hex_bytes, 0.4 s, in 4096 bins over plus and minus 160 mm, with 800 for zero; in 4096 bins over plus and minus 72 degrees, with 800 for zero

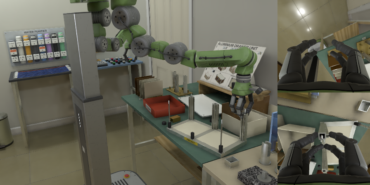R 433 471 1084, -1 100 0, -82 -1 -57, 25, tips 18 -20 146, 18 21 146, -18 8 142, -18 -8 143. L -83 381 2072, 0 100 0, 100 0 -8, 40, tips 18 28 147, 18 -28 147, -18 -28 147, -18 27 146. Base. Camera 621, -2 30 95, 100 6 0

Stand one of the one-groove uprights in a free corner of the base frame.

7E07BA65C7FE7FF815B368007B38028008508028008CD82B80073482B7FD8057FF800800800AFE800800800800800800800800800800800800800800800
